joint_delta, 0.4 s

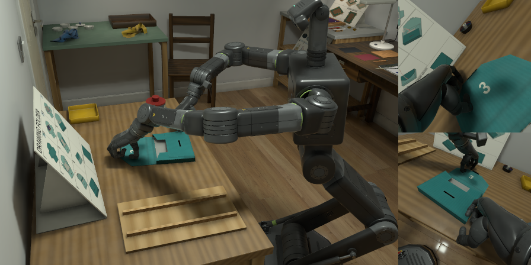R joints 89 37 -90 106 77 -51 50, 471 -8 21, -26 28 -92, 86 50 -9, 18, tips 17 24 106, 17 69 108, 6 44 74, -10 40 66, -22 39 60. L joints 101 31 -111 73 68 -49 57, 676 190 -2, 2 0 -100, -100 -2 -2, 20, tips 17 -24 106, 16 -74 109, 6 -43 74, -10 -40 65, -21 -39 59. Torso joints 232. Base. Camera 294 1321 783, 9 -86 -50, -99 -11 2

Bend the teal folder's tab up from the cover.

R498498497498503497498501t500500500i499503501m500500500r500500500l500500500 L475401555272699385267499t500500500i501504498m500500500r500500500l500500500 B500500500
